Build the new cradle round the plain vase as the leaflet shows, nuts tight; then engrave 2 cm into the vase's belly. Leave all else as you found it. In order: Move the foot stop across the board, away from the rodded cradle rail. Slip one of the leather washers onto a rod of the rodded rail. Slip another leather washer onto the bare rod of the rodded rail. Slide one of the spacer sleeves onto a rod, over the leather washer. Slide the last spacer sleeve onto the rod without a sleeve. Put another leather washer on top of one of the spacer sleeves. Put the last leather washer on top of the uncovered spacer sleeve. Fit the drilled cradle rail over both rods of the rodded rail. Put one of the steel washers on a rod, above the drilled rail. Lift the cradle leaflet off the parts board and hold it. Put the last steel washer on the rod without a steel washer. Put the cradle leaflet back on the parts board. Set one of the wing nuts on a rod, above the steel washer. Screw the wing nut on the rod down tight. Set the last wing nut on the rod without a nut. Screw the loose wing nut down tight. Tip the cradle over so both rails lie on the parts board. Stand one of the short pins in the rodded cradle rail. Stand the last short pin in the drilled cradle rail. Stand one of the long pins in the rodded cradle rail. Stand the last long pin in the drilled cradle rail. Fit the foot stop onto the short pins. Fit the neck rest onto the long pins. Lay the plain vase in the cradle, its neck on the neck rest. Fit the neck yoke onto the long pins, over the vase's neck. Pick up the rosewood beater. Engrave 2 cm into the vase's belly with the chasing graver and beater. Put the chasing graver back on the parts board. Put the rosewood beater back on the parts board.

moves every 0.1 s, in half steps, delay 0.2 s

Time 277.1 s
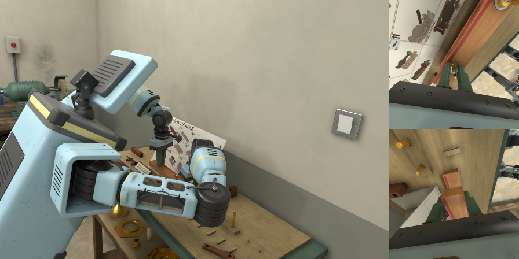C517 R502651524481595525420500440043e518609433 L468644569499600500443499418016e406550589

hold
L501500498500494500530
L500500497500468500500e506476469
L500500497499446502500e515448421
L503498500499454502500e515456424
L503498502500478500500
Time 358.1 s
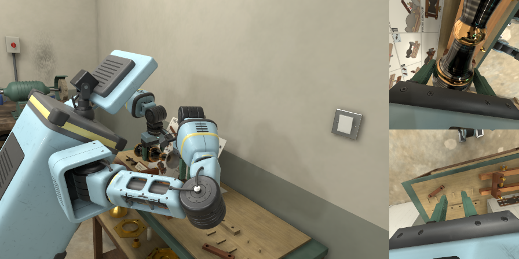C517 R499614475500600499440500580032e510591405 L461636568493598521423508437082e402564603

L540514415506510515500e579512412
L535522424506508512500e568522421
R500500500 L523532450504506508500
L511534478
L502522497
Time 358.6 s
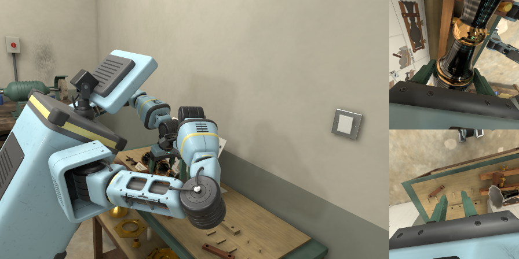C517 R499614475500600500440500580032e510591405 L471642546482594528417501444082e424565580

L499506502500500500500
hold
hold
hold
hold
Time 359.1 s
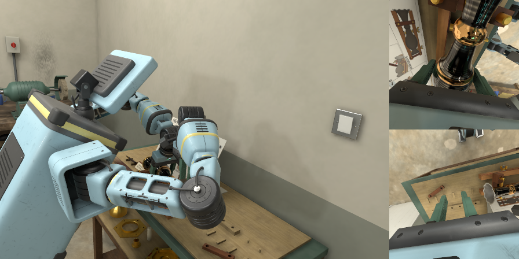C517 R499614475500600500440500580032e510591405 L472646545482594528417500444082e427568577

L500496500
hold
L500496500502500501500
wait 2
L496512505503500502500
L494526511506500505500
L496534509506500505500
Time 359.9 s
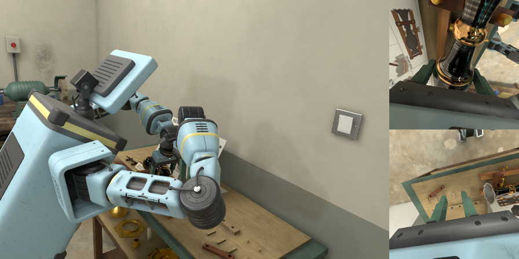C517 R499614475500600500440500580032e510591405 L472646545481594529417500444082e427568577

L496532505
L497530500502500501500
L498528499
L500520500
L500514500
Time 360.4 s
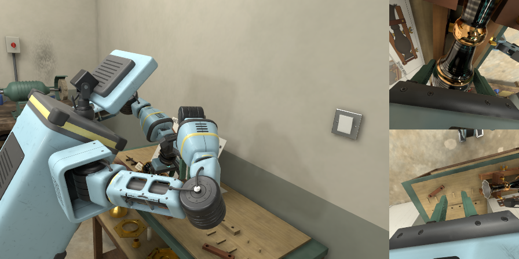C517 R499614475500600500440500580032e510591405 L471655546478592532417500444082e430573576

L500506500
hold
hold
L500500500
L500502500
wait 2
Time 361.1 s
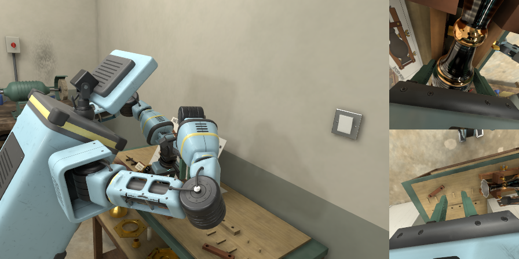C517 R499614475500600500440500580032e510591405 L471658547479592532417500444082e431575576

L500498500
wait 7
L500500500500500500522
hold
hold
hold
hold
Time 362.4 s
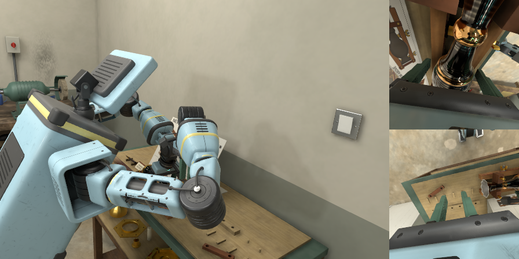C517 R499614475500600500440500580032e510591405 L471658547479592532417500444104e431575576

hold
R508510496500508500504 L504478491
R516524492500518500500 L506454485
R525536487500526500500 L499436492497508500500
R530542483500532500500 L484432505494520501500
R532544484501536498500 L466444525493528500500
R532544484501536498500 L454462538492532501500e448464556
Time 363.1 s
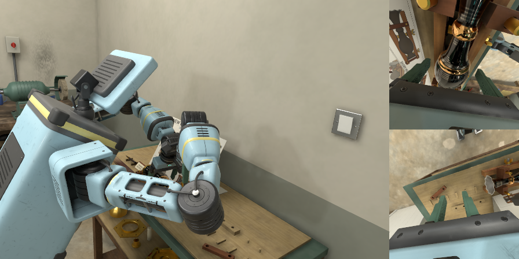C517 R503619473499600500449500586036e508593402 L471650545479593532416499446104e429571576

R532544484500536500500 L447472543490536503500e442474564
R532544484500536500500 L446474545489536502500e438482566
R532546484498536499500 L448474546489534502500e432482564
R534546485498536499500 L446474545492534501500
R533546483500536500500 L446474545492536501500
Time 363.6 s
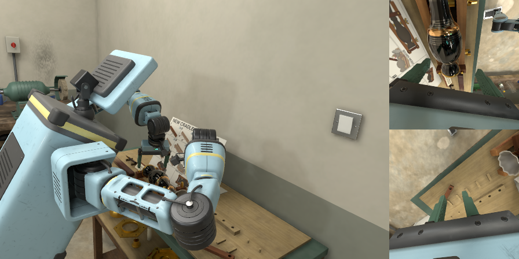C517 R511631469499600500481500598036e504597394 L459639554488595529403495475104e415563591

R533544483501536498500 L446474545490536503500
R532544484501536498500 L446474545490534503500
R532546484500534500500 L447474543490534503500
R532546484500534500500 L446474545490534503500
R532546484501536498500 L445474543492536501500
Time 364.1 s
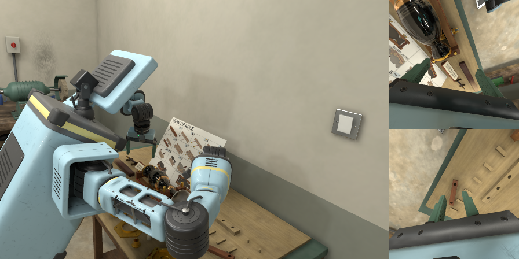C517 R520644465500600500515500599036e501600390 L445632566495597522401493508104e394562607

R532546484501536498500 L445474543490536500500e410532539
R529548485500532500500 L445474543490534503500e413538535
R520548490500522500500 L445474543490534503500
R511544496498510499500 L445474543490536503500
R504526498498504499500 L445474543490536503500
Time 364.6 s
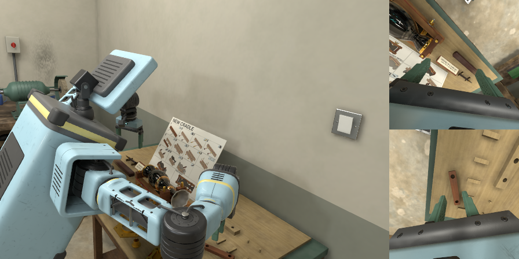C517 R529656460500600500546500589036e500602388 L430624577499599514409494541104e370569618

R500508500 L445474543490534503500
L445474543492534501500
L447474540492534501500
L459480531493528502500
L472486524496518502500
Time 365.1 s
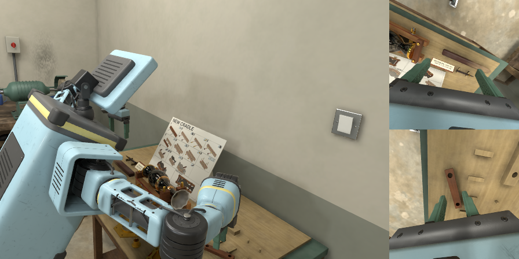C517 R530663460500600500550500586036e500603388 L415617589501600504428498569104e347577621

L486494512497508500500
hold
hold
L500500500
R500502500
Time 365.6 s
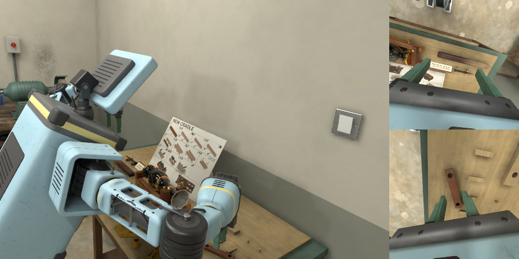C517 R530662460500600500550500586036e500603388 L408614594501600500439501579104e338581620

R500516500
R502530501500498500500
R502534501
R499530502
R499526502
R500522500
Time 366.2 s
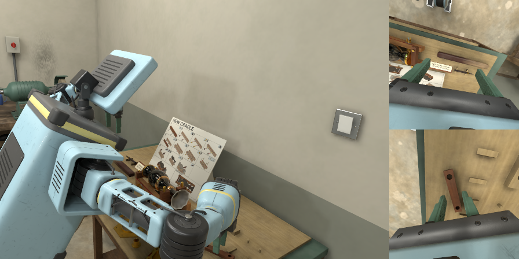C517 R530668460500600500550500587036e500604389 L408614594501600500439500579104e338581620

hold
R500504500
hold
hold
R501500498500500500464
hold
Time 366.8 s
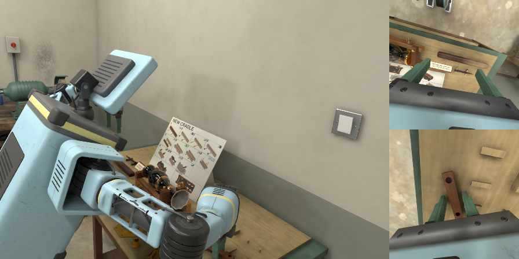C517 R530672460500600500550500587036e500605389 L408614594501600500439500579104e338581620

hold
hold
hold
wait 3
R495478506500496500500
R489458514500490500500
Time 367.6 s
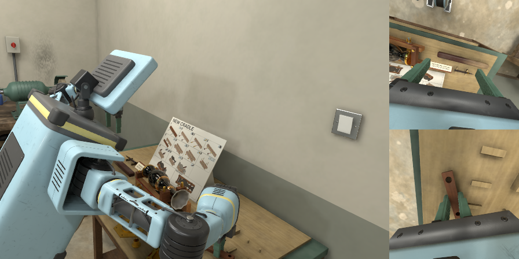C517 R530672460500600500550500587019e500605389 L408614594501600500439500579104e338581620

R477452533500482500500
R467456550500472500500e521492526
R460458560500466500500
R460460560500466500500
R460462560502466501500
